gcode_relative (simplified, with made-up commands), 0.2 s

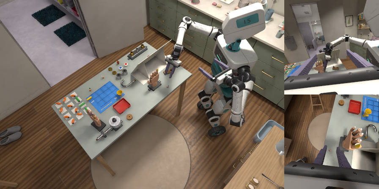R 546 -54 184, 33 24 -91, 59 -81 0, 42. L 326 146 472, 38 -92 -11, -93 -38 -2, 128. Base. Camera 871 992 1526, -4 -56 -83, -98 18 -7

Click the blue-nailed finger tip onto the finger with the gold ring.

T1 G91 G1 X-1.8 Y1.4 Z-48.7 A0.0 B0.0 C0.1 S42.1
